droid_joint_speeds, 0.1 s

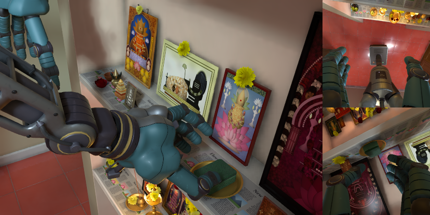R joints 2 20 -12 116 1 -15 -84, 846 -377 113, 82 -5 -57, 30 89 35, 77, tips 0 -54 232, 37 51 235, 0 52 235, -37 52 234. L joints -24 24 -2 86 -18 78 117, 649 67 242, 0 0 -100, 0 -100 0, 202, tips 0 120 232, 37 -117 234, 0 -117 234, -37 -117 234. Torso joints 394. Camera 414 -779 592, 53 68 -51, 79 -62 0

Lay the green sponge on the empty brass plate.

[-0.15, -0.33, -0.14, 0.41, 0.06, -0.08, -0.09, 0.61, 0.000, 0.000, 0.000, 0.000, 0.000, 0.000, 0.000, 0.000, 0.000, 0.000, 0.000, 0.000, 0.00, 0.00, 0.00, 0.00, 0.00, 0.00, 0.00, 0.00, 0.000, 0.000, 0.000, 0.000, 0.000, 0.000, 0.000, 0.000, 0.000, 0.000, 0.000, 0.000, 0.000]
